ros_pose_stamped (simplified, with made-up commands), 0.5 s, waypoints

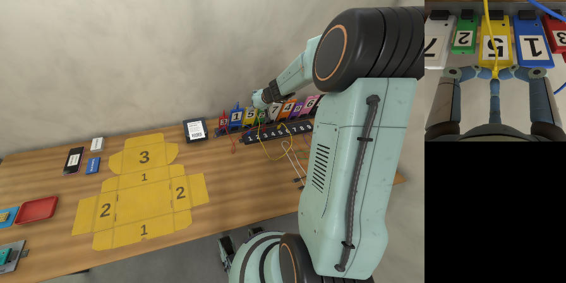R 593 -157 952, 59 0 -81, 41 86 30, 11, tips 0 -14 132, 11 7 131, -11 5 131. Base. Camera 43 192 1509, 56 -14 -82, -24 -97 0
pose: {position: {x: 0.5931, y: -0.1573, z: 0.9523}, orientation: {x: 0.250, y: 0.918, z: 0.082, w: 0.296}}
gripper: {position: 0.0108}
thumb: {thumb_x: 0.0000, thumb_y: -0.0145, thumb_z: 0.1318}
index: {index_x: 0.0115, index_y: 0.0073, index_z: 0.1312}
middle: {middle_x: -0.0108, middle_y: 0.0055, middle_z: 0.1306}
base: {forward: 0.0000, left: 0.0000, turn_left: 0.000}

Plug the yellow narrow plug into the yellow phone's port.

pose: {position: {x: 0.5732, y: -0.1584, z: 0.9535}, orientation: {x: 0.247, y: 0.925, z: 0.006, w: 0.288}}
gripper: {position: 0.0000}
thumb: {thumb_x: 0.0000, thumb_y: -0.0115, thumb_z: 0.1308}
index: {index_x: 0.0094, index_y: 0.0052, index_z: 0.1299}
middle: {middle_x: -0.0104, middle_y: 0.0051, middle_z: 0.1305}
base: {forward: 0.0000, left: -0.0002, turn_left: 0.000}
